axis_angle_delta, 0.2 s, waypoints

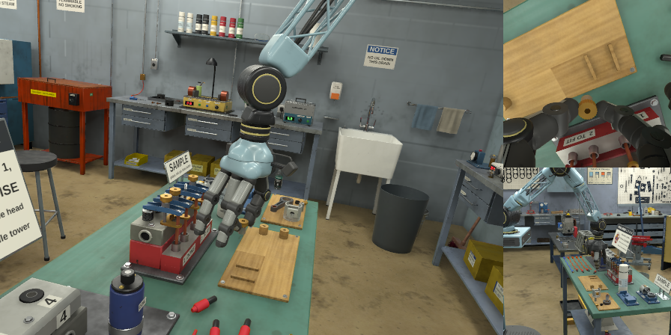R 661 13 103, 1 -1 -100, 25 97 0, 17, tips 0 -21 175, 30 98 175, 0 19 177, -30 96 176. Camera 392 674 415, 36 -89 -27, -91 -40 12

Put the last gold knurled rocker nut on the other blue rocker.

position: 1.1 0.0 3.5; rotation: 0.00 -0.01 -1.00 1.7; gripper: 0.2; thumb: 0.0 1.2 -0.5; index: 0.0 -0.2 0.1; middle: 0.0 -1.9 -0.8; ring: 0.0 -0.1 0.0
